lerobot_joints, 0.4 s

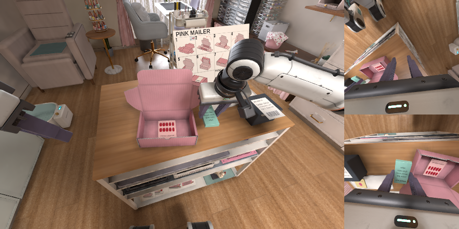R joints 76 41 -71 115 67 -96 66, 483 -158 807, 32 1 -95, -5 100 -1, 49. L joints 77 71 -45 139 98 -103 51, 344 259 911, 30 -8 -95, 26 97 0, 40. Torso joints 215. Base. Head -3 48. Camera 148 -4 1182, 67 -4 -74, -5 -100 0
{"right_j1.pos": 76.0, "right_j2.pos": 41.4, "right_j3.pos": -71.1, "right_j4.pos": 115.4, "right_j5.pos": 67.0, "right_j6.pos": -96.2, "right_j7.pos": 65.8, "right_grip.pos": 39, "left_j1.pos": 77.0, "left_j2.pos": 71.2, "left_j3.pos": -44.9, "left_j4.pos": 139.2, "left_j5.pos": 98.0, "left_j6.pos": -103.4, "left_j7.pos": 51.4, "left_grip.pos": 31, "t1.pos": 214.9, "forward.pos": 0.0, "left.pos": 0.0, "turn_left.pos": 0.0, "pan.pos": -3.0, "tilt.pos": 48.0}

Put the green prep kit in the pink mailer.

{"right_j1.pos": 77.4, "right_j2.pos": 22.5, "right_j3.pos": -73.7, "right_j4.pos": 106.3, "right_j5.pos": 63.7, "right_j6.pos": -100.8, "right_j7.pos": 77.0, "right_grip.pos": 37, "left_j1.pos": 77.0, "left_j2.pos": 71.3, "left_j3.pos": -44.9, "left_j4.pos": 139.2, "left_j5.pos": 98.1, "left_j6.pos": -103.3, "left_j7.pos": 51.4, "left_grip.pos": 31, "t1.pos": 214.7, "forward.pos": 0.0, "left.pos": 0.0, "turn_left.pos": 0.0, "pan.pos": -3.0, "tilt.pos": 48.0}
